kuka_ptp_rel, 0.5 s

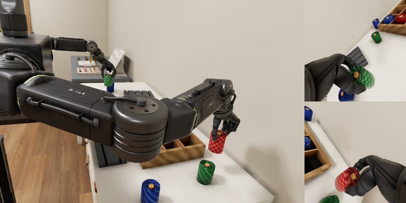R joints 83 47 -80 79 75 -57 16, 656 -248 156, 1 0 -100, 95 30 1, 46, tips 13 8 104, 20 67 105, 5 65 105, -8 35 47, -18 35 43. L joints 91 105 -92 107 89 -52 -1, 407 523 155, 0 1 -100, -100 4 0, 46, tips 13 -8 105, 20 -67 105, 6 -66 105, -8 -36 47, -18 -35 43. Torso joints 722. Base. Camera 199 -705 488, 36 86 -36, 93 -36 9

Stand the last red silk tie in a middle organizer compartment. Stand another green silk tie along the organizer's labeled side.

R: PTP_REL {A1 -1.36, A2 1.95, A3 0.73, A4 11.98, A5 0.45, A6 -0.39, A7 -1.21}
R: GRIP(30.9)
L: PTP_REL {A1 -2.86, A2 -7.81, A3 2.27, A4 11.02, A5 -3.42, A6 0.79, A7 5.37}
L: GRIP(30.8)
